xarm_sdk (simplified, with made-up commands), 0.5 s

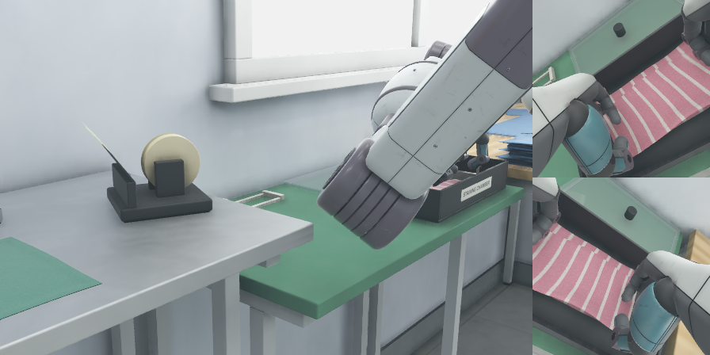R 495 -388 44, -33 0 -94, 94 1 -33, 11, tips 24 36 133, 26 81 135, 8 54 92. L 494 -201 43, -32 1 -95, -95 0 32, 11, tips 25 -36 133, 26 -81 135, 9 -54 92. Base. Camera -52 900 375, 64 -72 -25, -75 -67 0
right.set_servo_cartesian([494.8, -387.6, 43.9, -160.7, -0.1, 90.3])
right.set_gripper_position(82)
right.move_thumb(24.1, 35.9, 132.9)
right.move_index(25.7, 81.4, 135.4)
right.move_middle(8.4, 54.1, 92.2)
left.set_servo_cartesian([494.0, -200.6, 43.2, 161.1, 0.3, -90.2])
left.set_gripper_position(82)
left.move_thumb(24.6, -35.8, 133.5)
left.move_index(26.1, -81.3, 135.2)
left.move_middle(8.8, -54.1, 92.1)
base.move(0.0, 0.0, 0.0)

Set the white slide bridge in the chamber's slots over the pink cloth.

right.set_servo_cartesian([515.8, -404.9, 109.4, -174.3, 0.0, 90.4])
right.move_thumb(24.0, 35.4, 132.8)
right.move_index(25.6, 81.8, 135.1)
right.move_middle(8.4, 54.2, 92.7)
left.set_servo_cartesian([523.2, -175.2, 109.5, 174.5, 0.1, -90.5])
left.set_gripper_position(80)
left.move_thumb(24.5, -36.2, 133.3)
left.move_index(26.1, -81.5, 135.1)
left.move_middle(8.8, -53.9, 92.8)
base.move(0.2, 0.0, 0.0)
